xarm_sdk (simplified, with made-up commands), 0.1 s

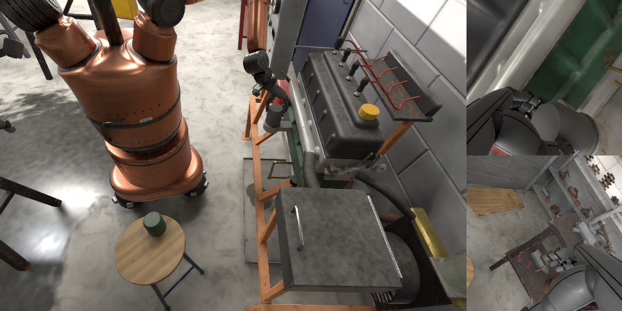R 510 -125 984, 0 0 -100, 100 0 0, 81, tips 13 -10 103, 18 89 104, 3 90 105, -11 90 102. L 188 558 698, 0 0 -100, -32 -95 0, 55, tips 17 -8 105, 17 -76 105, 2 -75 105, -11 -68 102. Camera 836 194 1303, -58 18 -79, 23 97 5
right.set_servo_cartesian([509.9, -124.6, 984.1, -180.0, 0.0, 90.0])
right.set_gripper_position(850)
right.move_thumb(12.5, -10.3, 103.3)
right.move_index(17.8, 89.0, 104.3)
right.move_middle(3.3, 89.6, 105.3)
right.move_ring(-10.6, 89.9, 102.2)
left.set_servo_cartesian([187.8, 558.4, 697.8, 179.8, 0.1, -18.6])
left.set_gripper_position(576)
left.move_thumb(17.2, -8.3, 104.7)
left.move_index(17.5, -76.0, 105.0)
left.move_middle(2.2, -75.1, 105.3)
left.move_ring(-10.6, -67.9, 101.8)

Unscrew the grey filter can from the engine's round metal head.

right.set_servo_cartesian([509.7, -124.3, 984.4, -180.0, 0.0, 90.0])
left.set_servo_cartesian([189.5, 556.9, 697.4, 179.8, 0.1, 3.4])
left.set_gripper_position(418)
left.move_thumb(18.2, -48.3, 91.7)
left.move_index(16.9, -48.8, 101.4)
left.move_middle(3.2, -60.1, 102.3)
left.move_ring(-9.6, -61.9, 101.8)
